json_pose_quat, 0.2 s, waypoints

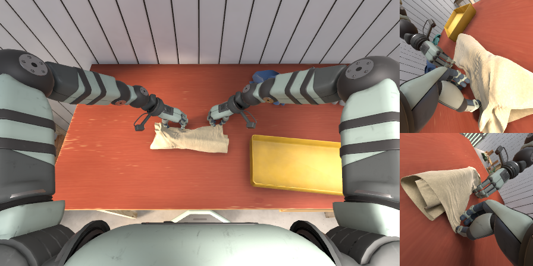R 507 -70 863, 7 0 -100, 0 100 0, 13, tips 13 27 105, 19 53 105, 3 52 105, -11 52 102. L 492 98 863, 4 0 -100, 0 100 0, 44, tips 12 -11 105, 18 -67 105, 3 -68 105, -11 -68 102. Base. Head 0 62. Camera 119 0 1516, 47 0 -88, 0 -100 0
{"right": {"position": [0.507, -0.070, 0.863], "rotation": [0.033, -0.001, 0.999, 0.002], "gripper": 0.013, "thumb": [0.013, 0.027, 0.105], "index": [0.019, 0.053, 0.105], "middle": [0.003, 0.052, 0.105], "ring": [-0.011, 0.052, 0.102]}, "left": {"position": [0.492, 0.098, 0.863], "rotation": [0.020, 0.001, 1.000, 0.000], "gripper": 0.044, "thumb": [0.012, -0.011, 0.105], "index": [0.018, -0.067, 0.105], "middle": [0.003, -0.068, 0.105], "ring": [-0.011, -0.068, 0.102]}, "base": [0.000, 0.000, 0.000], "head": [0.001, 1.082]}

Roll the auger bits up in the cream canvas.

{"right": {"position": [0.508, -0.070, 0.861], "rotation": [0.033, -0.001, 0.999, 0.001], "thumb": [0.013, 0.027, 0.104], "index": [0.018, 0.052, 0.104], "middle": [0.003, 0.051, 0.105], "ring": [-0.011, 0.053, 0.102]}, "left": {"position": [0.493, 0.098, 0.861], "rotation": [0.020, 0.001, 1.000, -0.001], "thumb": [0.011, -0.011, 0.104], "index": [0.018, -0.068, 0.105]}, "head": [0.004, 1.080]}
